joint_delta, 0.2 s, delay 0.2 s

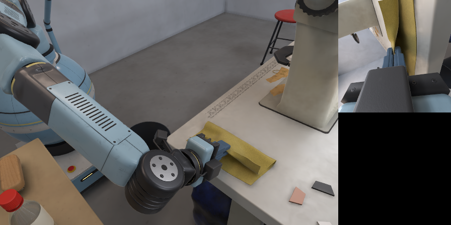R joints 18 81 41 44 27 70 -19, 1053 129 796, 0 91 -41, 0 -41 -91, 5. Camera 1246 -191 1221, -58 50 -64, 70 71 -8

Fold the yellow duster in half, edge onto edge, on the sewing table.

R501493493505494497500516
